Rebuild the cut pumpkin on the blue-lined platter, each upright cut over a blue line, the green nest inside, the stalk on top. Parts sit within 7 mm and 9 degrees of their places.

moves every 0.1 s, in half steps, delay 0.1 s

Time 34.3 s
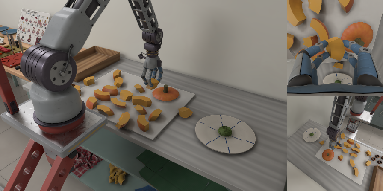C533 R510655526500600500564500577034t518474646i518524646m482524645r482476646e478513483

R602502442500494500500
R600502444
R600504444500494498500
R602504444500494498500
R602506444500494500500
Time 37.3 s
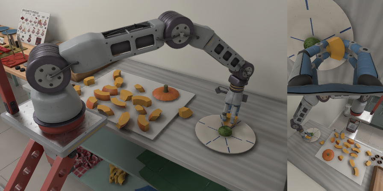C533 R601678476498600496551504586033t518475646i518524646m482524646r482476646e528563452

R500516500
hold
Rt500510497i500487497m500488497r500515496
R500502500t500503499i500495499m500496499r500505499
Rt500499500i500500499m500500499r500499500
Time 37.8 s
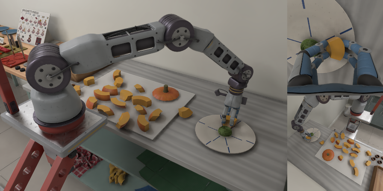C533 R601680477498600496551504586034t518475646i518524646m482524646r482476646e528565452

Ri500501500m500501500
Rt500499500
Ri500501500r500499500
Rt500497500i500502500m500502500r500497500
Rt500493500i500508500m500507500r500492500
Rt500491500m500508500r500491500
Rt500496500r500495500
hold
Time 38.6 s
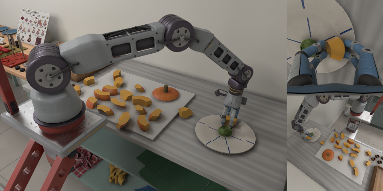C533 R601681477498600496551504586047t518468646i518530646m482530646r482469646e528565452

hold
R502484504
R504468508m500500501
R500456512
R493458514t500499500i500502500m500501500r500498500
